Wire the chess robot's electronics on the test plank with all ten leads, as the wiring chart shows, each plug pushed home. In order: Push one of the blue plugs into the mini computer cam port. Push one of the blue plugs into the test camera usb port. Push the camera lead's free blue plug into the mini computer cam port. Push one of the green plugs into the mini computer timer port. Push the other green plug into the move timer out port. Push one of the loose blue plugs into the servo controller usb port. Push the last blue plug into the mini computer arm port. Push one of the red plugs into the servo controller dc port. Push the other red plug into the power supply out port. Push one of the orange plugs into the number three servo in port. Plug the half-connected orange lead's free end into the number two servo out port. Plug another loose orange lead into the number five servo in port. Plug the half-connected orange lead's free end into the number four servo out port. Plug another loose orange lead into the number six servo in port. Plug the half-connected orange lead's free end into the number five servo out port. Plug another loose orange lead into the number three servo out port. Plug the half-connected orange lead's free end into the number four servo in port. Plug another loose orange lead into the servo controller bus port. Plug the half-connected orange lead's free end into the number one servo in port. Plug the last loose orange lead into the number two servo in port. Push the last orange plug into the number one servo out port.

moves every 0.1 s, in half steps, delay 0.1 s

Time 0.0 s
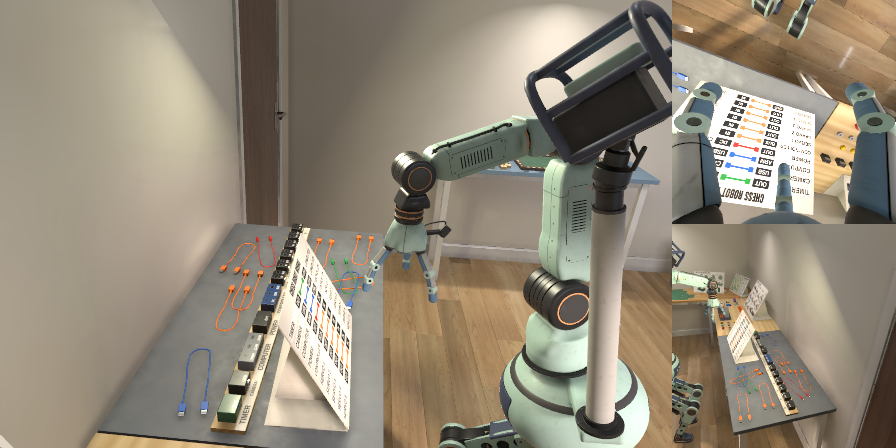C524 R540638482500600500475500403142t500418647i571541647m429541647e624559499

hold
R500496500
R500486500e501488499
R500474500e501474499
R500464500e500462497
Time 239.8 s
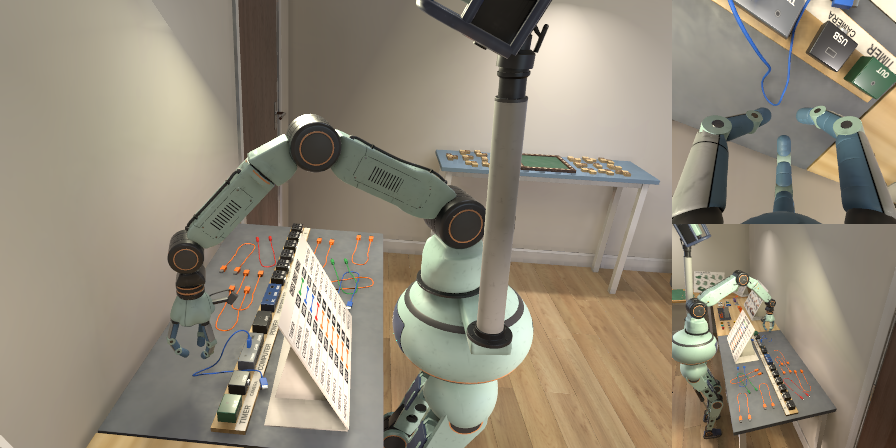C524 R425683478500600500491500400035t500475646i522513646m478513646e490565492

hold
R509526504500484500500m501500500
R514554509500472500500t500503499i496497498m505497498
R512564509500480500500t500503500i497498500m503498500
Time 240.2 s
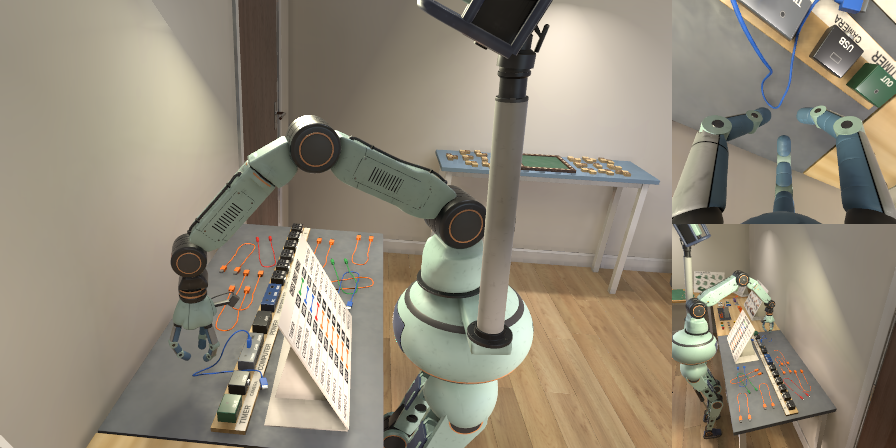C524 R427689479500600500501500400033t500475646i521512646m479512646e489568492

R508560506t500503499i496498499m503498499
R505552503t500501501i500500501m500500501
R502540501500500500500t500503499i497498499m504498499
R500526500t500498501i502501501m499501501
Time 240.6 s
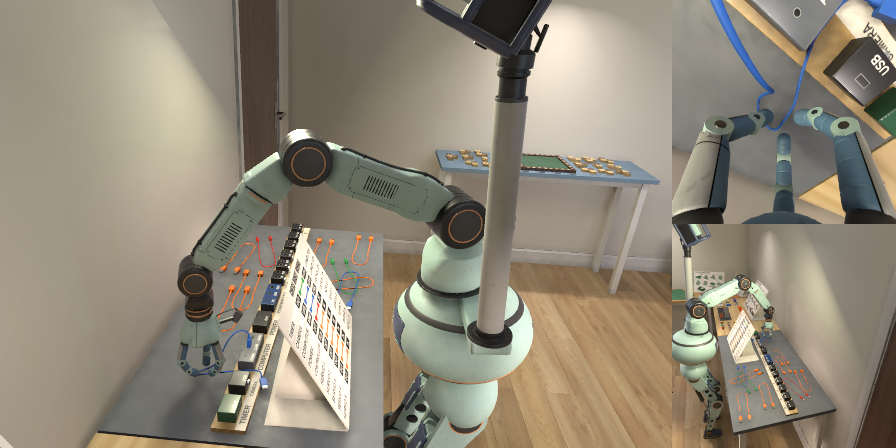C524 R428701479500600500505500400027t500478646i518511646m482511646e485575492

R500516500t500503499i495497499m505498499
R502508500t500499501i501501501m498501501
hold
Rt500499501
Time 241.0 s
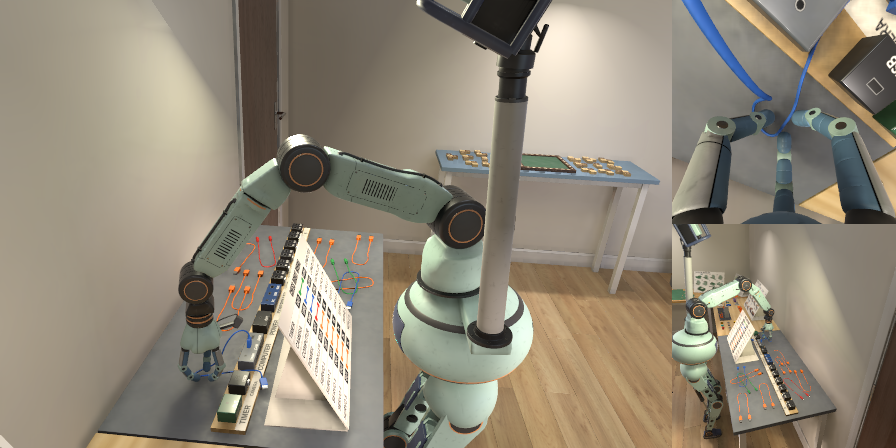C524 R428703479500600500505500400026t500478646i518510646m482510646e485576491

hold
hold
Rt500505500i496498500m504498500
hold
Rt500505500i496497500m504497500
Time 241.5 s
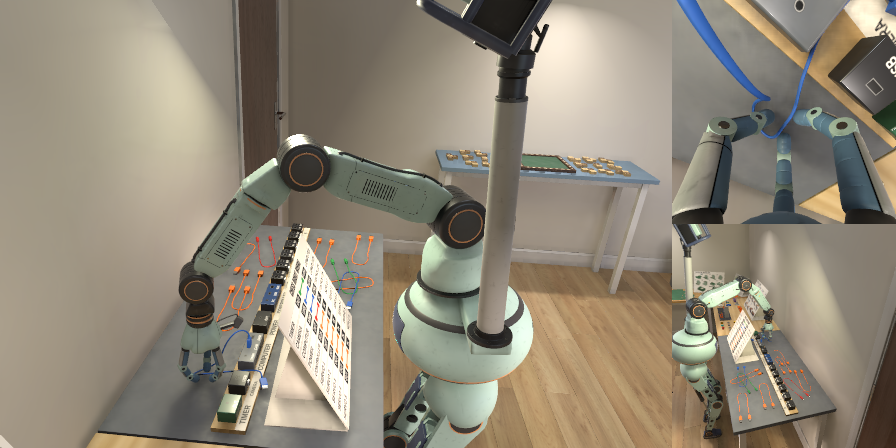C524 R428703479500600500505500400022t500481647i516510647m483510647e485576491

Rt500505500i496497500m504497500
Rt500505500i496497500m504497500
Rt500505500i496498500m505498500
Rt500505500i496498500m505498500
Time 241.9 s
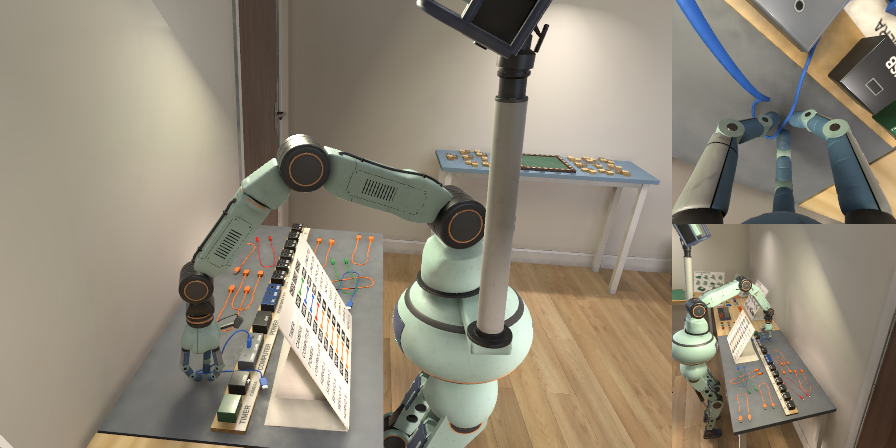C524 R428703479500600500505500400011t500487647i512507647m488507647e485576491

Rt500505500i496498500m505498500
Rt500505500i496497500m505497500
Rt500506500i495497500m505497500
Rt500506499i495497499m506496499
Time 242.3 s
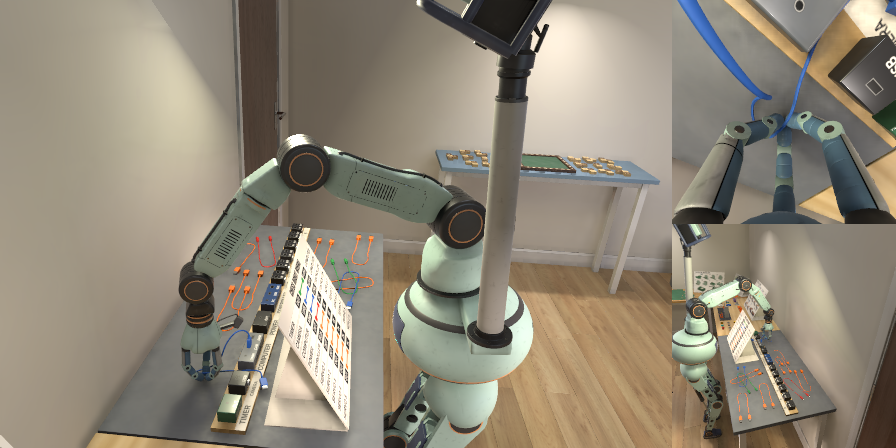C524 R428703479500600500505500400003t500492648i509505648m491505648e485576491

Rt500507499i494496499m507496499
Rt500503499i493496499m508495498
Rt500504498i496498498m505496497
Rt500509496i491495495m510493494
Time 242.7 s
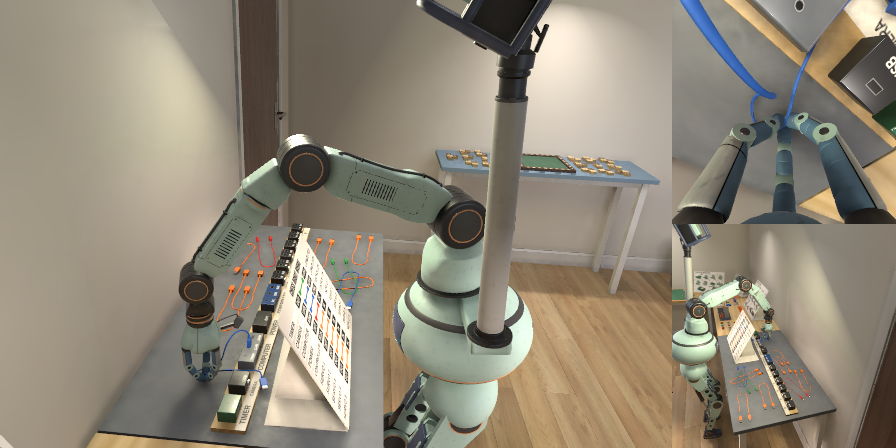C524 R428703479500600500505500400000t500493649i507504649m493504649e485576491

Rt500513494i488493492m514492491
hold
Rt500510495
hold
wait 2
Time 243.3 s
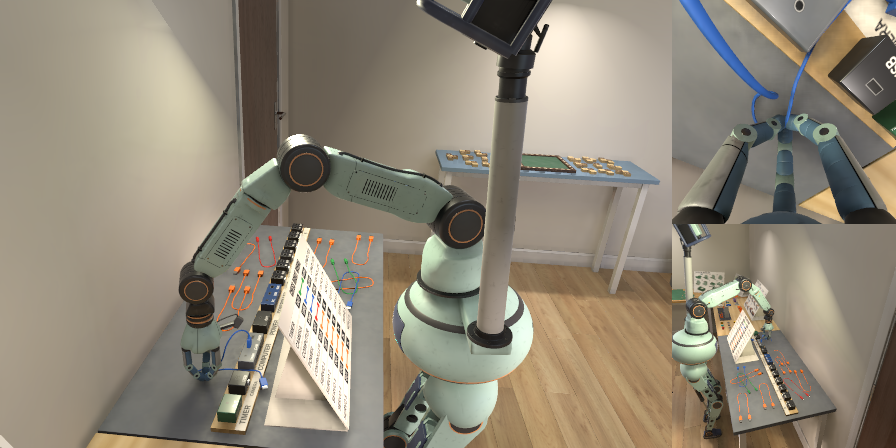C524 R428703479500600500505500400000t500495648i506504648m495505648e485576491

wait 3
R498490500
R498478500
R496466499
R494460499
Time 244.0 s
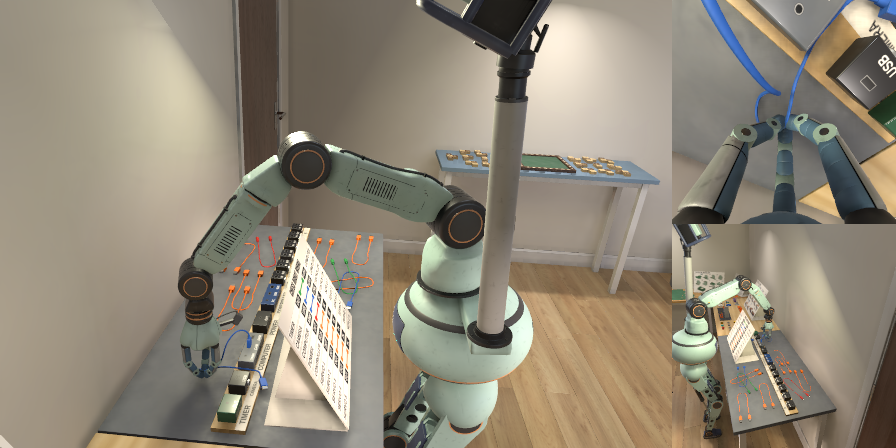C524 R428698479500600500505500400000t500495648i506505648m495505648e486573492

R492460500
R492460500
R488460501500506500500
R486462501500512500500
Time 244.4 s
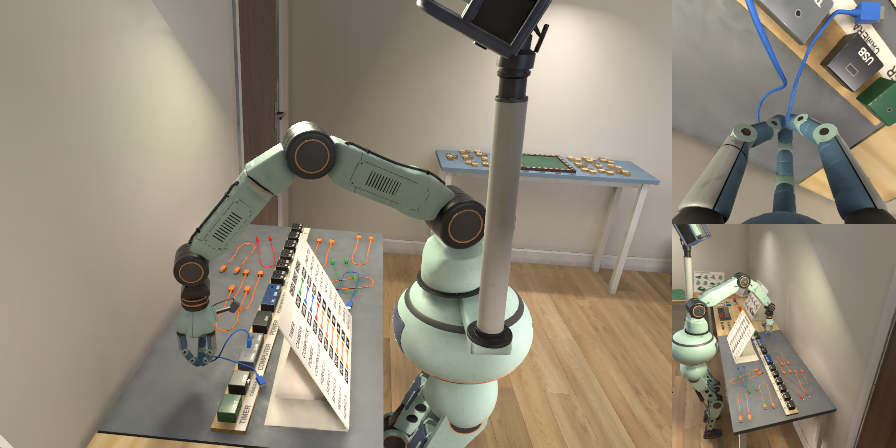C524 R426690479500600500503500400000t500495648i506505648m495505648e488569492

R484460504500512500500
R484462504500512498500
R482464502500514500500
R482464502500514500500
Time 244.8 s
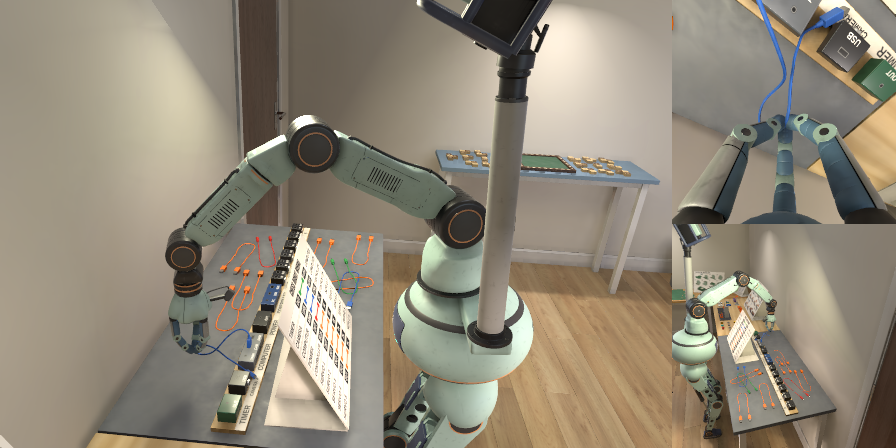C524 R422681480500600500493500400000t500495648i506505648m495505648e489566493

R482462504500512500500
R484464504500512500500
R486470503500510500500
R488478503500508500500
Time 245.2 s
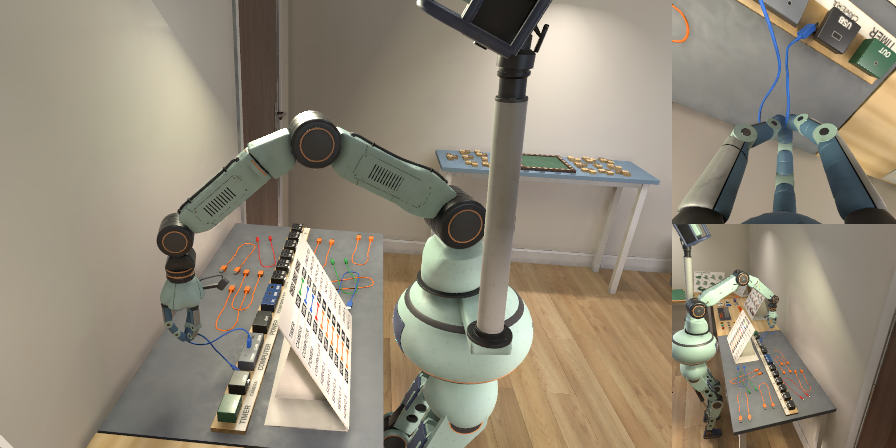C524 R419674481500600500484500401000t500495648i506505648m495505648e490564494

hold
R498496500500502500500
R500500500
hold
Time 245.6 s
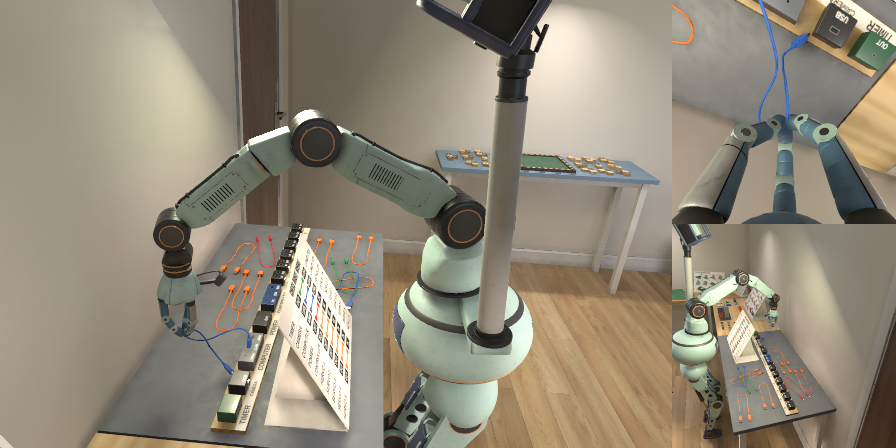C524 R418672481500600500482500402000t500495648i506505648m495505648e490564494

hold
hold
R499492494500504500500
R497484488500510500500
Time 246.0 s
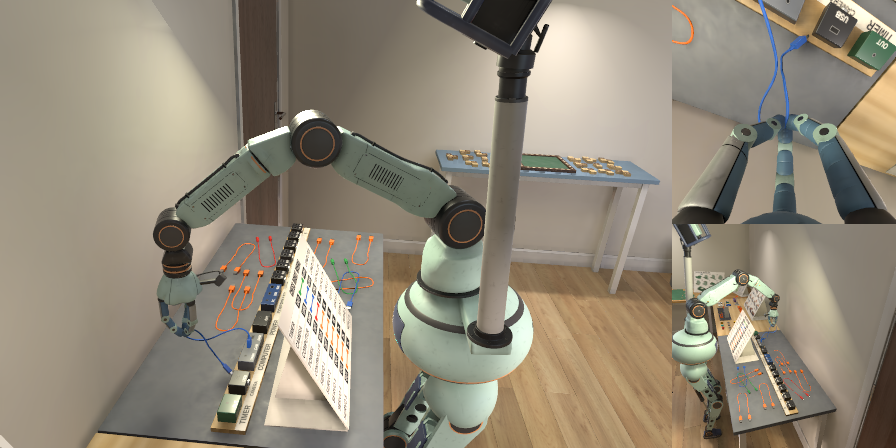C524 R418672480500600500481500402000t500495648i506505648m495505648e490564494

R494476483500514500500
R493472479500516500500
R495474477500516500500
R496476474500518500500
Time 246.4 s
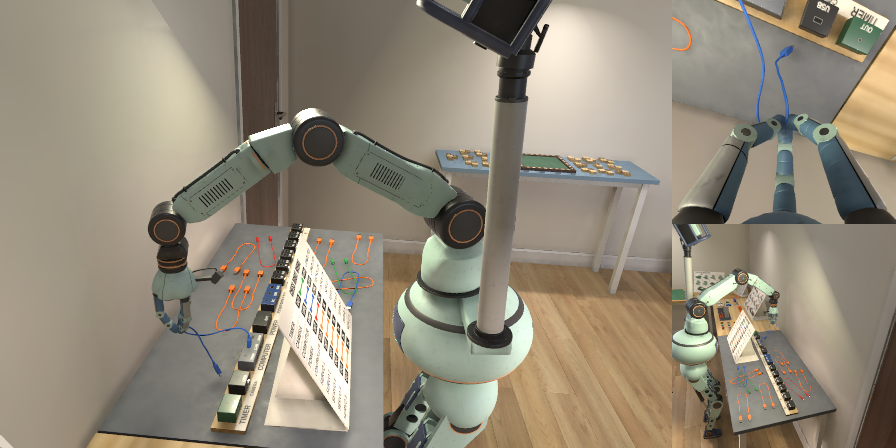C524 R417666476500600500470500405000t500495648i506505648m495505648e492562492

R494484473500526500500
R495490470500534498500
R498496472500532500500
R499500478500524500500
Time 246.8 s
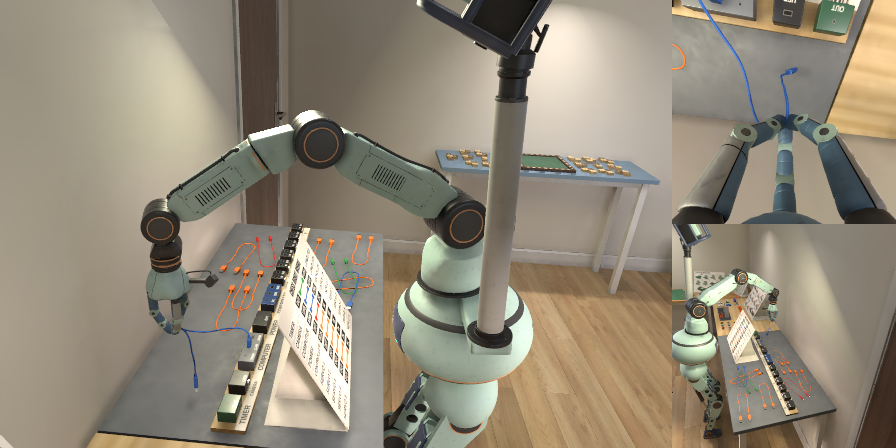C524 R416663470500600500450500413000t500495648i506505648m495505648e492563489

R499500488500512500500
hold
hold
R500500500500500500500
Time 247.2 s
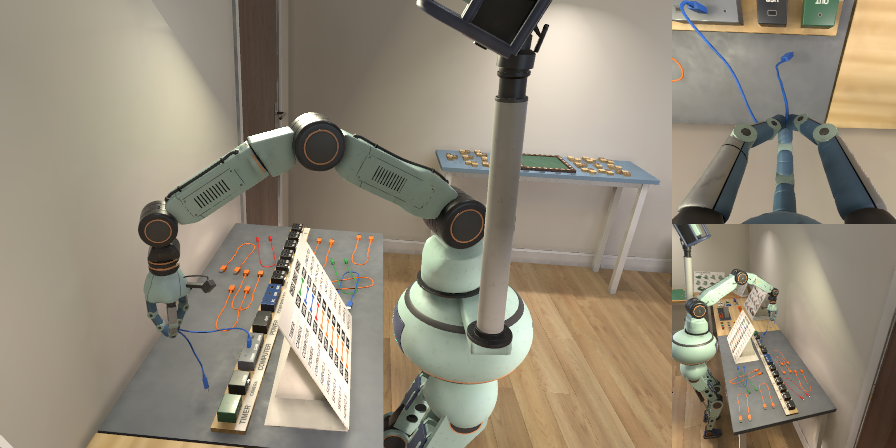C524 R416663469500600500445500416000t500495648i506505648m495505648e491564488

hold
hold
hold
hold
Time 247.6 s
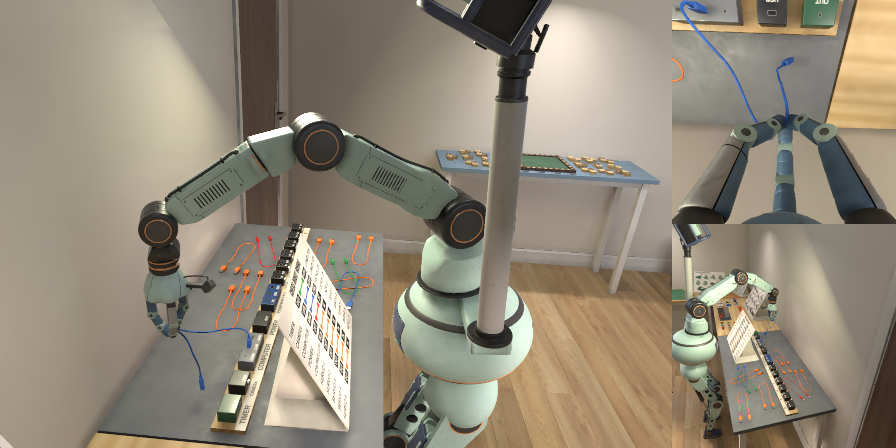C524 R416663468500600500445500416000t500495648i506505648m495505648e491564488

hold
hold
hold
hold
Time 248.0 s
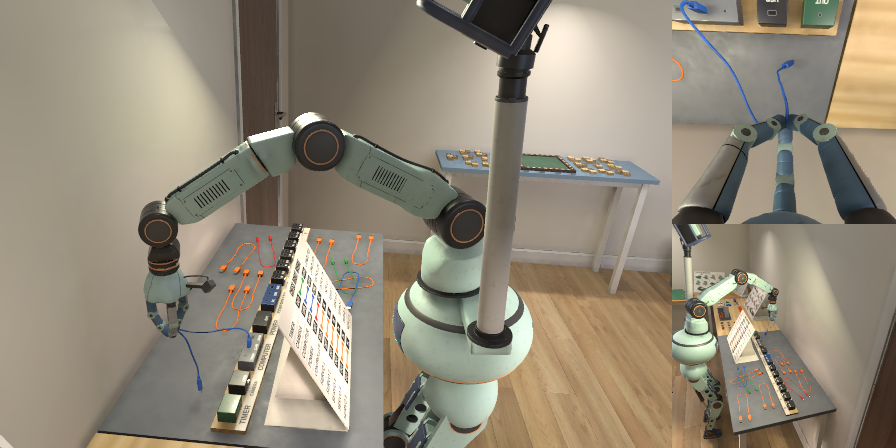C524 R416663469500600500445500416000t500495648i506505648m495505648e491564488

hold
hold
hold
hold
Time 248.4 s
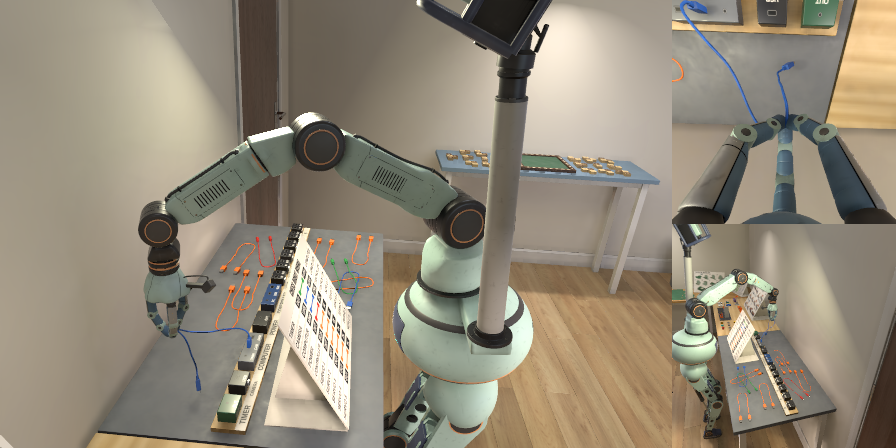C524 R416663469500600500445500416000t500495648i506505648m495505648e491564488

hold
hold
R491512506500506500500
R482526512500510500500
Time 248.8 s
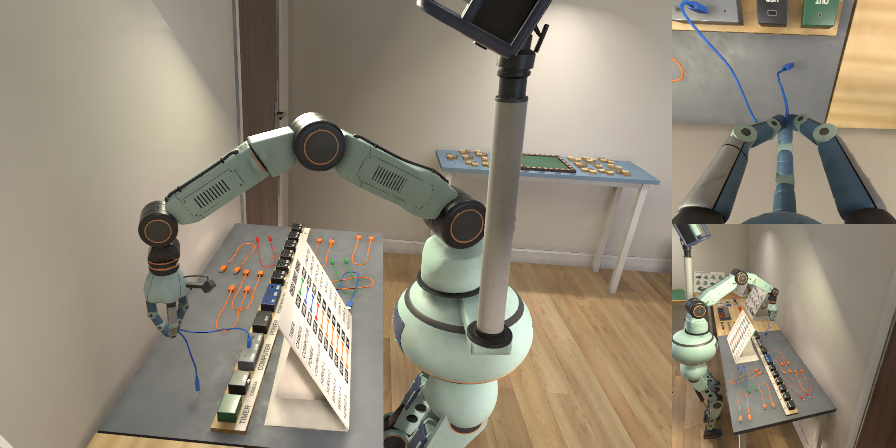C524 R415664469500600500444500417000t500495648i506505648m495505648e491565488

R478538520500514500500
R475542524500518500500
R476544528500520500500
R480544529500520502500
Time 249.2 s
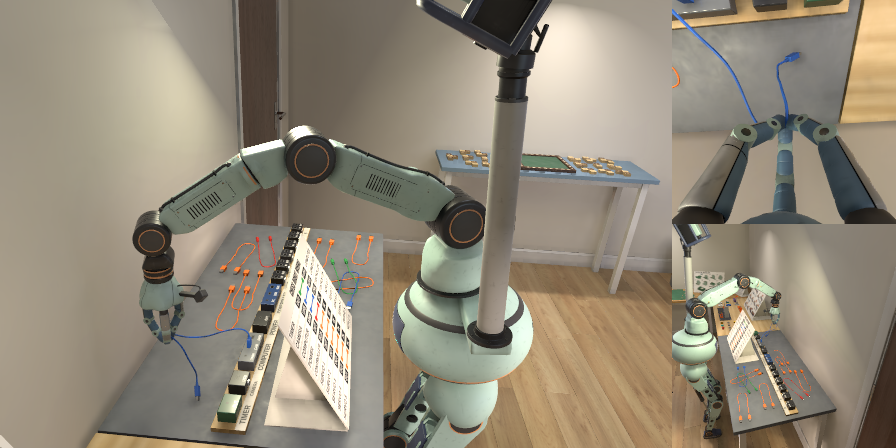C524 R410673474501600500434500425000t500495648i506505648m495505648e486573490

R483544533500522502500
R485542534500524500500
R486544536500524500500
R486542536500522502500
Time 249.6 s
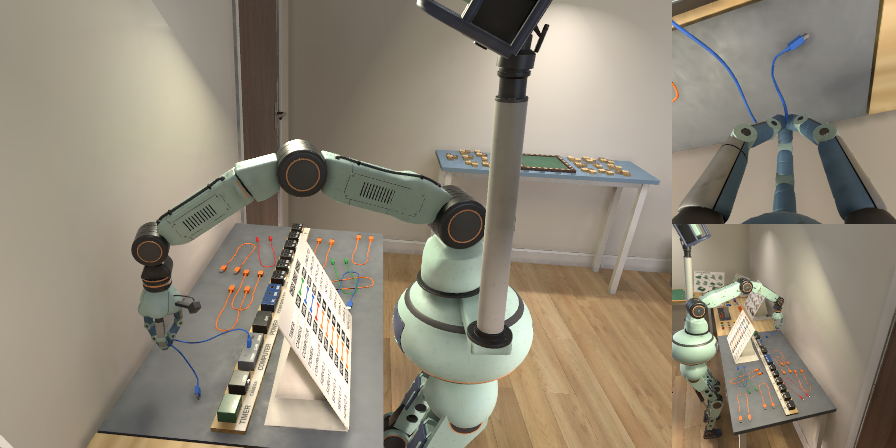C524 R406682481500600500422500437000t500495648i506505648m495505648e483581494

R487542534500522502500
R490544535500524500500
R492546535500522500500
R494546534500520500500
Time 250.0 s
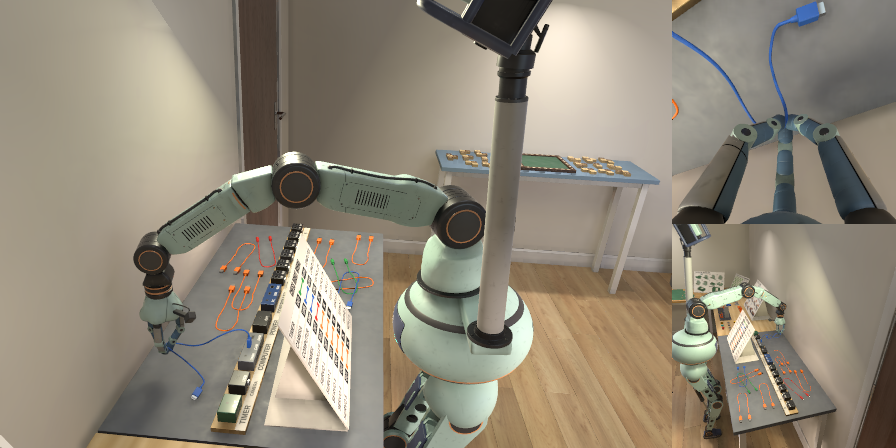C524 R404692489500600500413500452000t500495648i506505648m495505648e480589498

R496544534500518502500
R499546533500518502500
R498536527500516500500
R499528521500512500500
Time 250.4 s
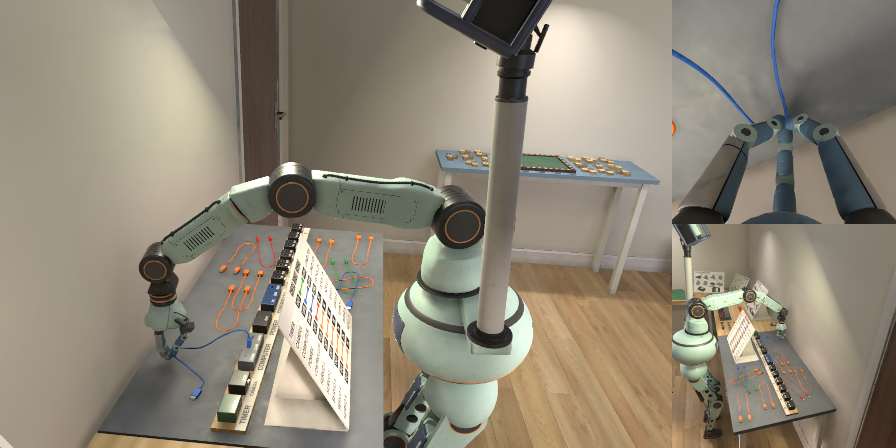C524 R403701496500600500407500464000t500495648i506505648m495505648e479596501

R500516510
hold
hold
hold
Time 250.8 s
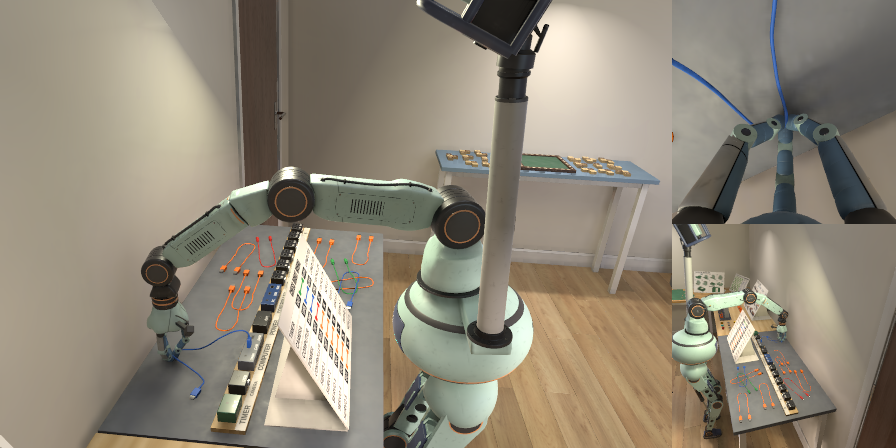C524 R403703497500600500406500466000t500495648i506505648m495505648e478597502

hold
Rt500507496i492494495m509493494
Rt500493499i504501498m496500498
Rt500481499i517509499m483508498
Rt500479499i521512499m478511499
Rt500479499i518510500m481510500
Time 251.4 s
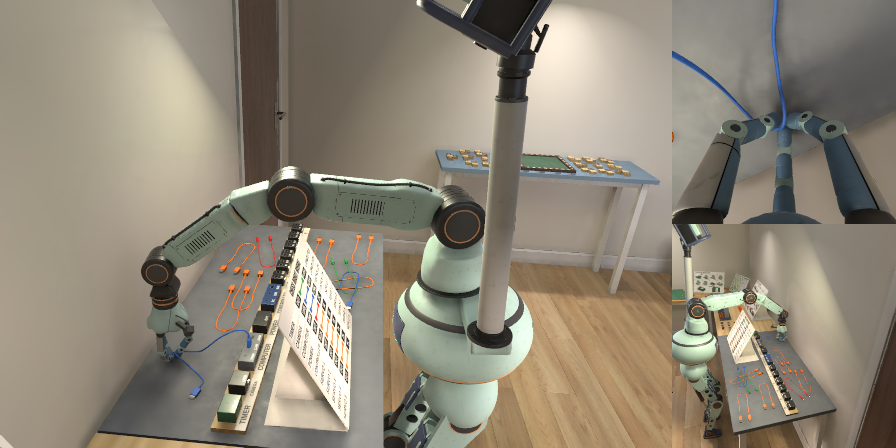C524 R403703497500600500406500466024t500480647i517510646m483510646e478597502

Rt500488499
Rt500494500
Rm499501500
hold
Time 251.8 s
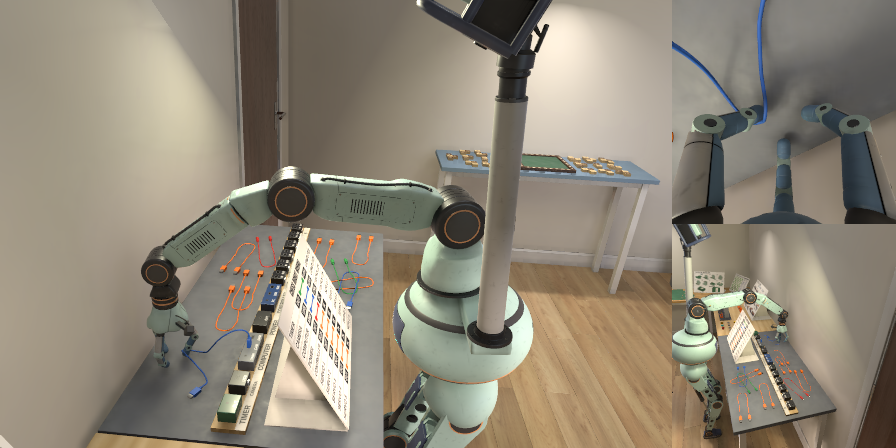C524 R403703497500600500406500466048t500468646i527516646m473516647e478597502

hold
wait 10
R507500503
R514500507
R518498508
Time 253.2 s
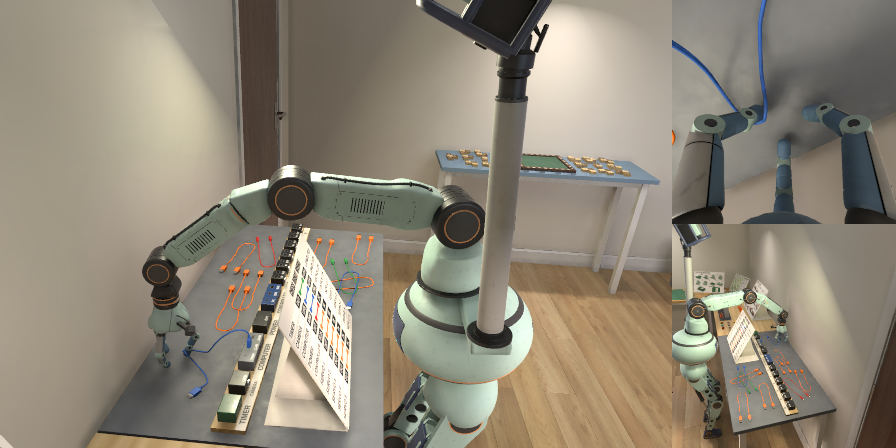C524 R405703498500600500406500466048t500468646i527516646m473516647e479595502

R520496508
R515486505
R507478503
R502464501
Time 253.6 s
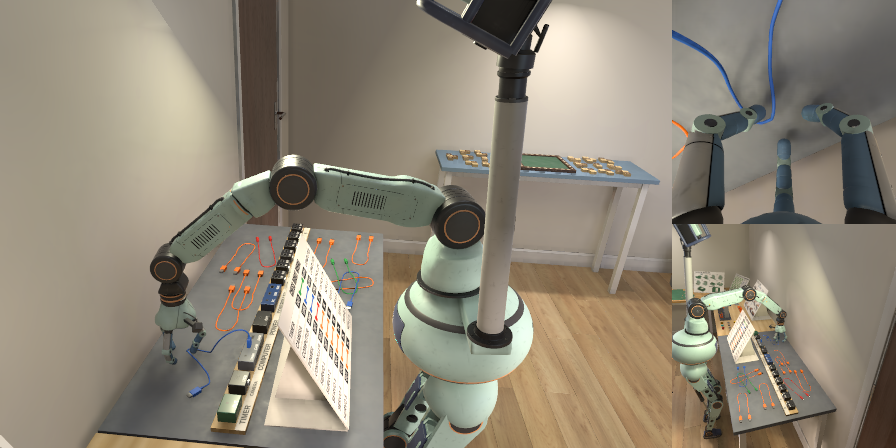C524 R408700499499600500406499466048t500468646i527516646m473516647e480589503

R502458501
R500468500
hold
hold
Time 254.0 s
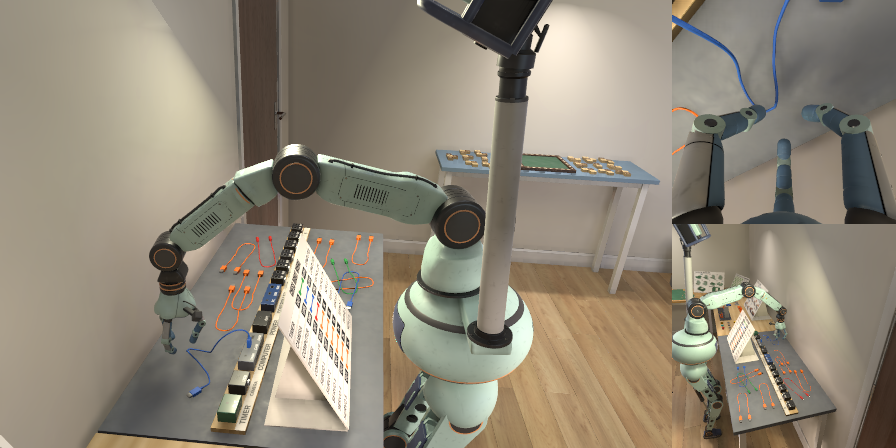C524 R408694499500600500406500466048t500468646i527516646m473516647e481585503

hold
R506482488500504500500t500505500i496498500m504497500
R516466474498508500500
R532476445495514503500t500505500m504497500
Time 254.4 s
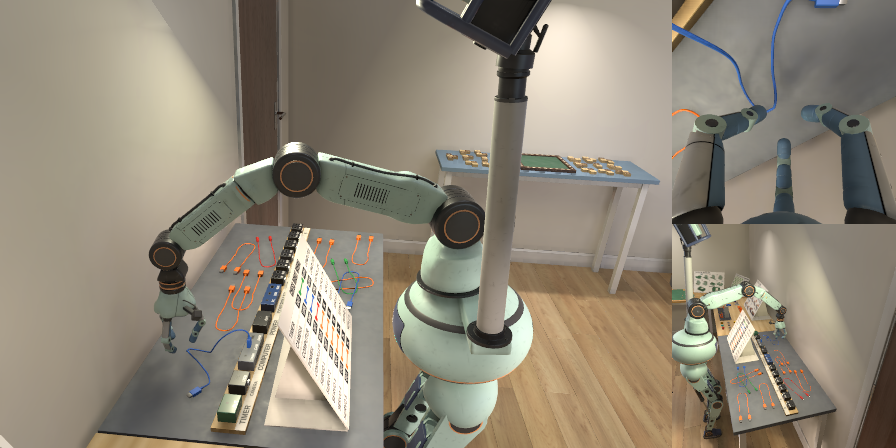C524 R410691496499600499405499469041t500471646i525514646m475514647e482581502

R545498422493522504500t500505500i496498500m504498500
R551506412491528504500
R551506410488530503500t500502499m503498499
R553506410486530503500t500505498i493496498m508496497
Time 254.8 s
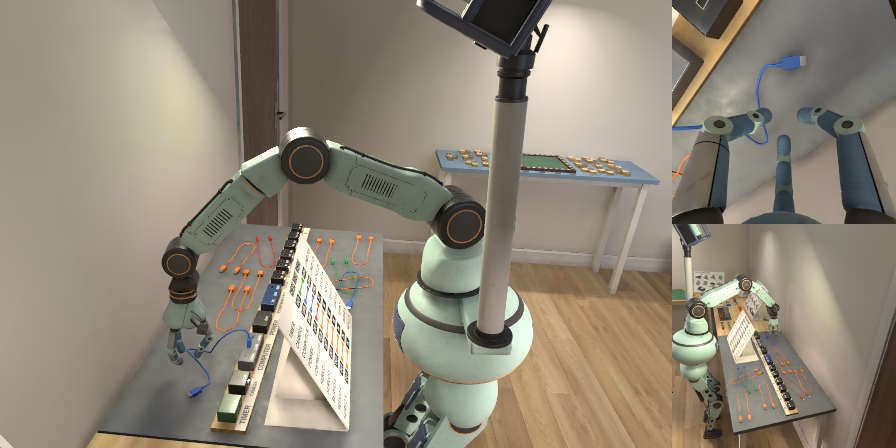C524 R420691478495600493401495488033t500476646i522513646m479512647e486571494

R548510417488526503500t500502499i498499499m502499499
R534524443494516501500t500505499i494497498m506497498
R519536469496508501500t500498502i502501502m497502502
R508528490i502501502
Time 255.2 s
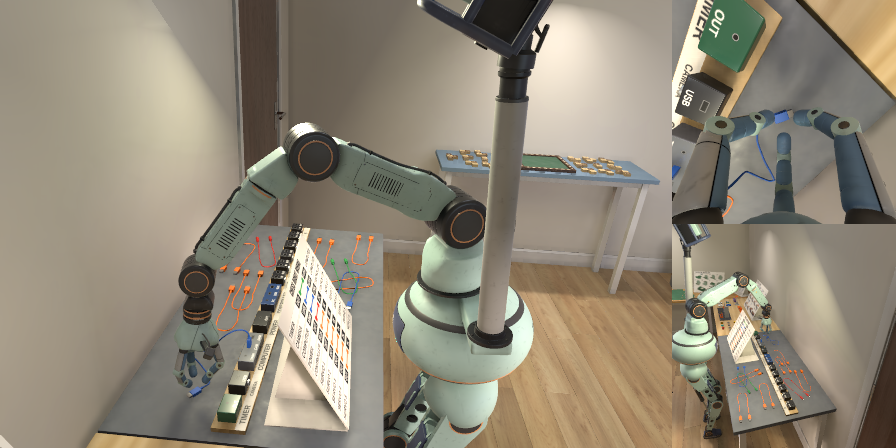C524 R427696465492599489400493502023t500480645i517510645m484509645e488570487

hold
hold
hold
R488508511500520500500t500501500i499499500m501500500
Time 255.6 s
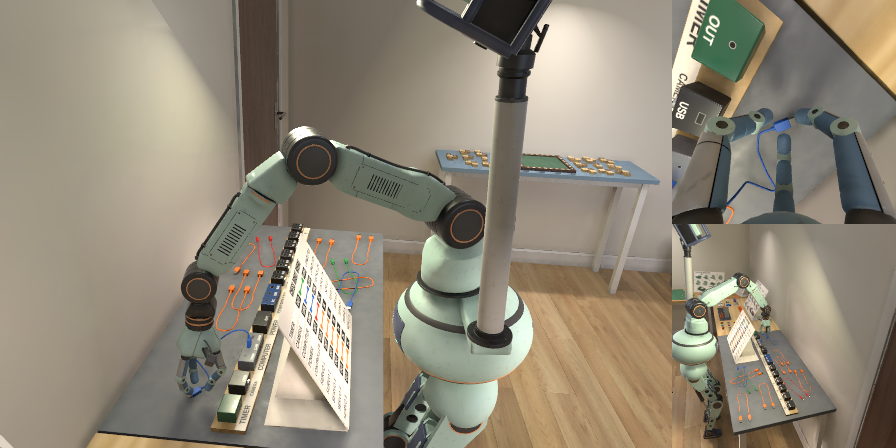C524 R428697464492599488400493502030t500477647i520512647m480512647e488571487

R478516521500538500500t500505498i495497498m505497498
R484522520500530498500t500503500i498498500m503498500
R493522512t500504498i495497498m505497498
R499518504t500499501i501500501m499500501
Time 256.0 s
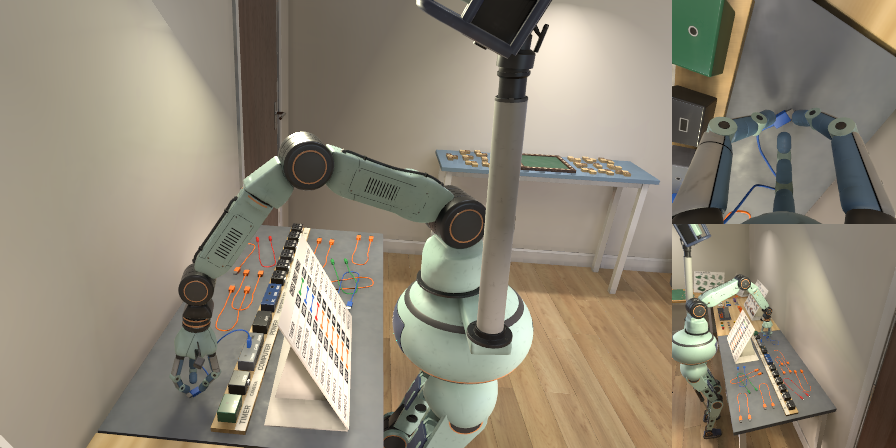C524 R425701468491599489402494521022t500481646i517509646m484510646e486575489

R500512500t500500501m499500501
R500510500t500499501i502501501
R498510499
R498506499
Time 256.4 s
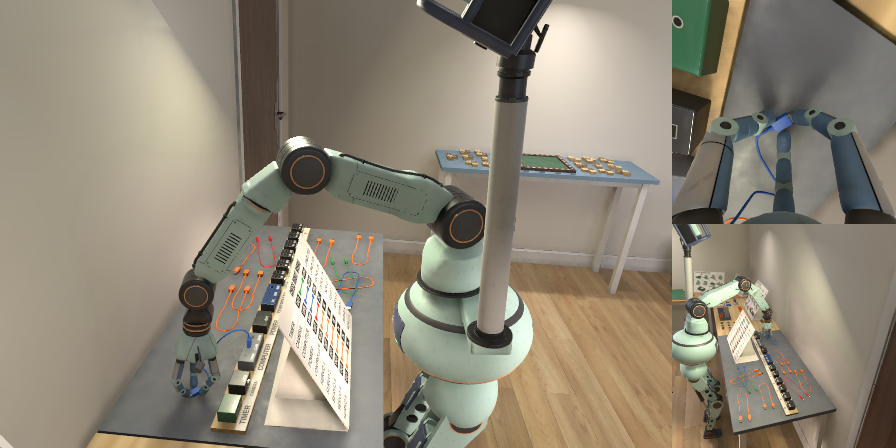C524 R424704468491599489402494521024t500480647i517510647m483510647e485577489

hold
hold
R500496500
R500492502
R505494505
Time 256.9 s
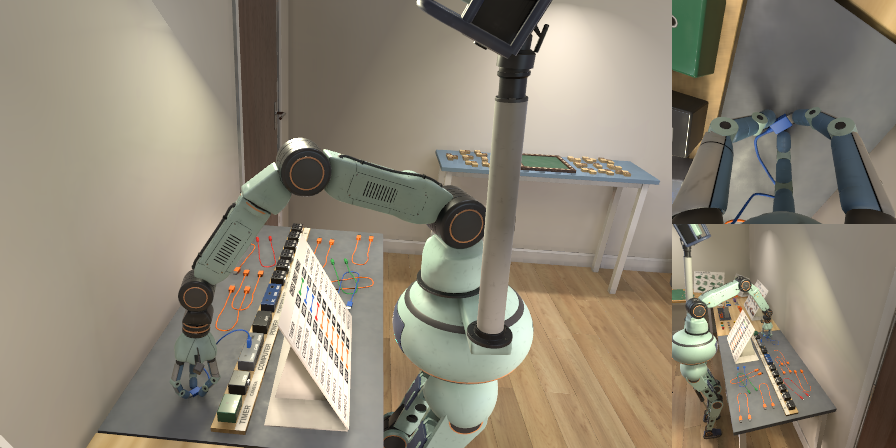C524 R424704468491599489402493521024t500480647i517510647m483510647e485577489

R508498506
R505502505
R500506502
R500508500
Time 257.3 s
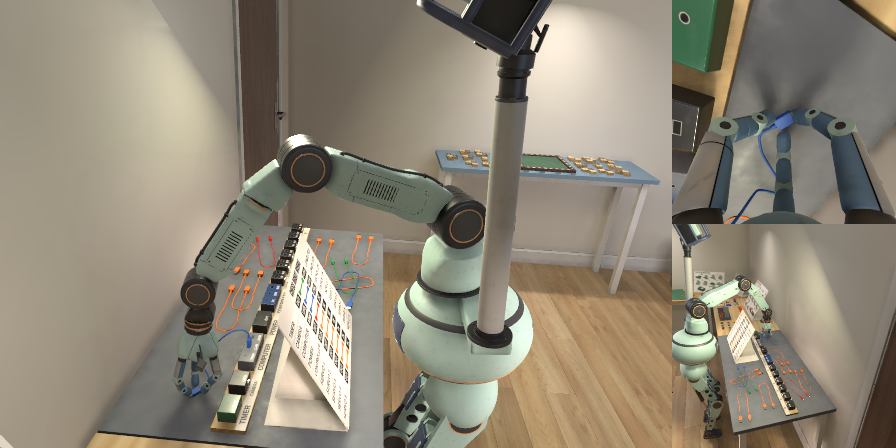C524 R425703469491599489402493521024t500480647i517510647m483510647e485576489

R500506498
R500504500
R500502500i499500500
hold
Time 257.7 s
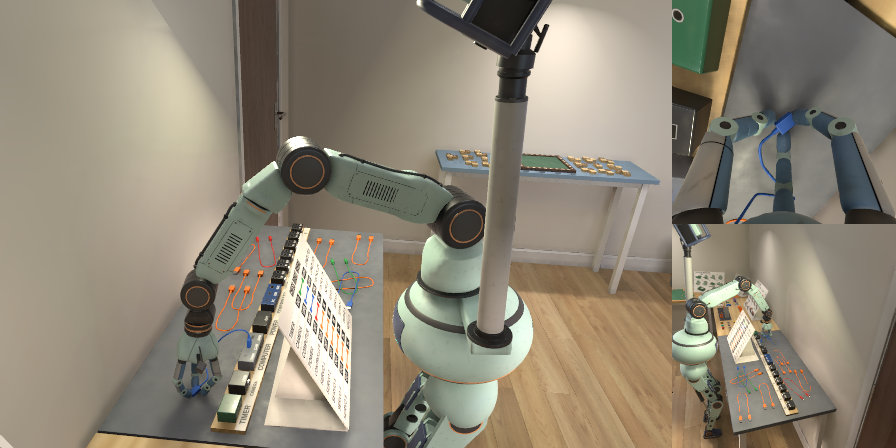C524 R425704469491599489402493521024t500480647i518510647m483510647e485577489

hold
Rt500502499i497499499m503499499
Rt500505498i493496497m507496497
Rt500506498i492496497m508496497
Rm506496497
Rt500505498i493496497m507496497
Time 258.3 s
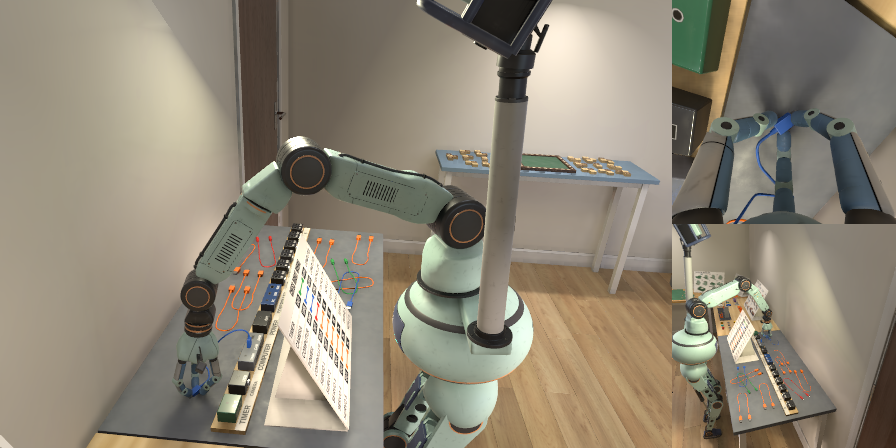C524 R425704469491599489402493521017t500483646i515509646m486508646e485577489

Rt500506498i493496497m508495496
hold
hold
R500498500t500507497m509494495
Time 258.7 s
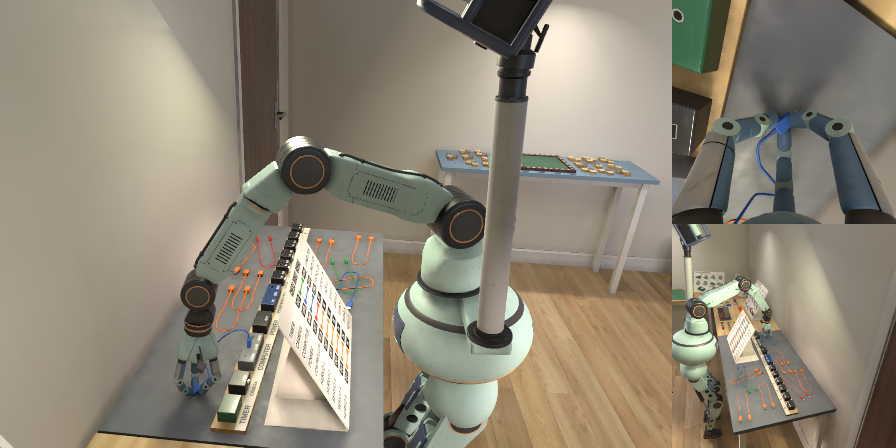C524 R425704469491599489402493521015t500484646i513507645m487508646e485576489

R500492500i494496498m509493495
R500486500t500507497i493496497
R500480500
R500476500
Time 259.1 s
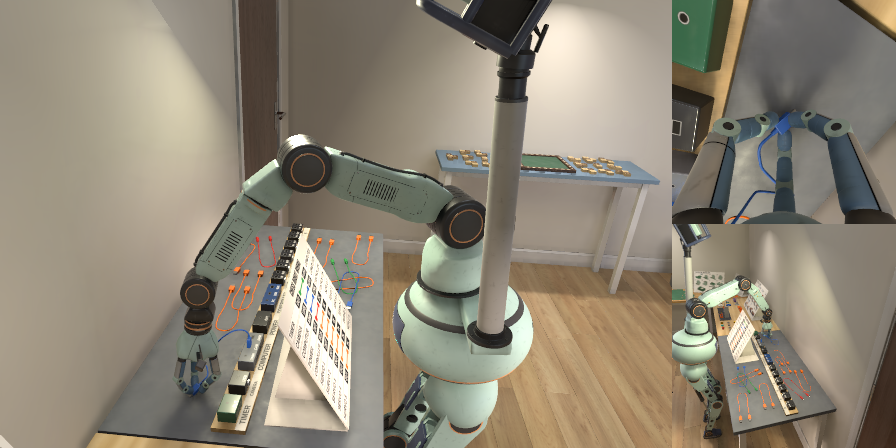C524 R425702469491599489402493521014t500484646i513507645m487508646e486574489

R500474500
R500474500
R500478500m508491495
R500486500
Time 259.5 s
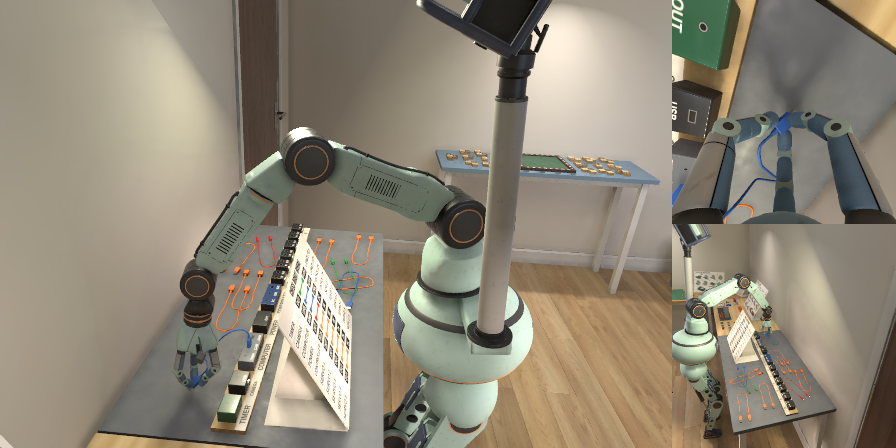C524 R425696469491599489402493521014t500484646i513507645m487508646e488570490

R500496500
hold
hold
R507480503500508492500
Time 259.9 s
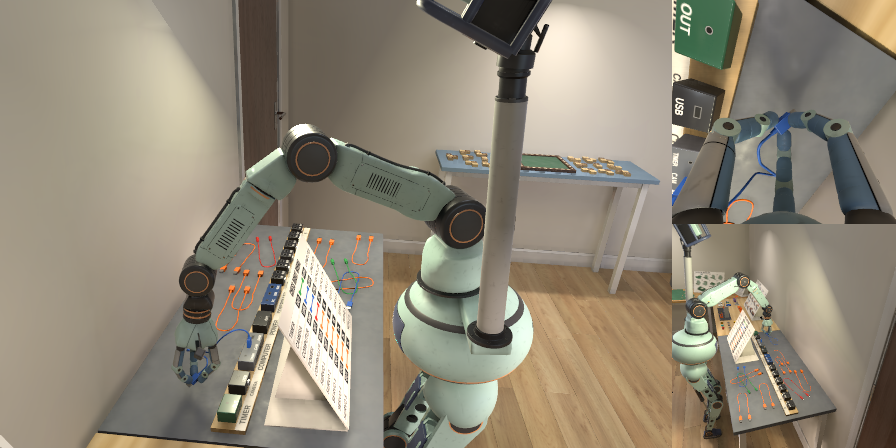C524 R425695469491599489402493521014t500484646i512507645m487508646e488570490

R517462502500518482500
R525462502501530469500
R530474505503538458500
R532480505506542454500t500508496i494498497m508491495
